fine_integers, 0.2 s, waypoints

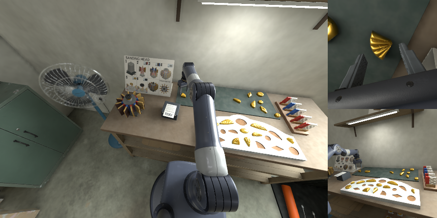R 722 137 65, 0 0 -100, -58 81 0, 58. Base. Camera 16 169 707, 60 12 -79, 19 -98 0
72173,13728,6452,9565,-29902,-67,5767,0,0,0

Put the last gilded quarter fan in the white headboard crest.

72285,13710,6062,9639,-29928,-46,5767,-3,35,0
